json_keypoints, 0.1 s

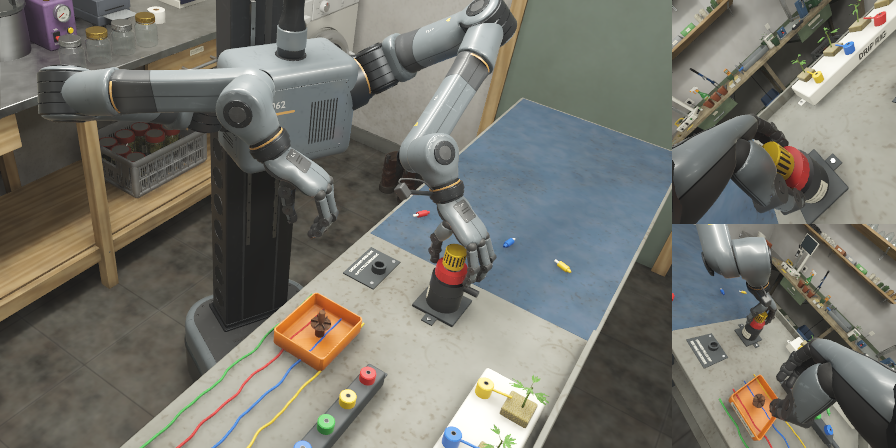R 495 -200 235, 0 0 -100, 71 70 0, 26, tips 17 26 124, 25 68 125, 6 68 124, -15 69 121. L 588 80 99, -1 0 -100, -96 -29 1, 64, tips 17 -6 124, 27 -87 125, 6 -87 125, -16 -87 121. Base. Camera 1233 -655 887, -65 46 -60, 51 86 10
{"right": {"points": [494.9, -199.8, 354.5, 478.2, -216.1, 234.6, 510.9, -183.8, 234.5], "thumb": [16.9, 25.7, 123.5], "index": [25.4, 67.9, 124.9], "middle": [5.6, 68.4, 124.4], "ring": [-14.5, 68.6, 121.2]}, "left": {"points": [589.0, 80.4, 219.0, 547.8, 67.8, 99.4, 628.3, 92.1, 98.6], "thumb": [16.9, -6.4, 123.6], "index": [27.2, -87.0, 124.6], "middle": [5.6, -87.0, 124.8], "ring": [-16.2, -87.3, 121.4]}, "base": [0.0, 0.0, 0.000]}

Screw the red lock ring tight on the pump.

{"right": {"points": [495.1, -200.2, 354.3, 478.5, -216.4, 234.3, 511.2, -184.0, 234.3], "thumb": [16.8, 25.8, 123.5], "index": [25.3, 67.9, 124.9], "ring": [-14.2, 68.7, 121.2]}, "left": {"points": [589.3, 78.8, 218.8, 558.7, 49.0, 99.1, 618.0, 108.8, 98.6], "thumb": [17.0, -6.2, 123.6], "index": [26.9, -87.0, 124.6], "middle": [5.6, -87.6, 124.8], "ring": [-16.3, -87.4, 121.4]}}
